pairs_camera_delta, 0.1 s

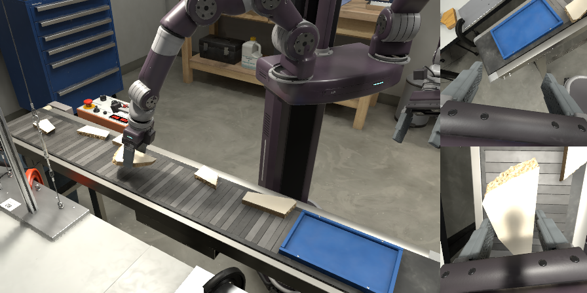R -258 30 1094, -26 75 61, 34 -52 78, 66. L 482 -19 891, -42 90 -6, -36 -10 93, 94. Base. Camera 703, 1 -83 -55

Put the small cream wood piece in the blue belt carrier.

R: position x=+48 y=+2 z=-25 rotation rx=+0.1 ry=+0.3 rz=-0.4 grip=-10 | L: position x=+0 y=+0 z=+0 rotation rx=+0.0 ry=+0.0 rz=+0.0 | base forward=+0 left=+0 turn_left=+0.0
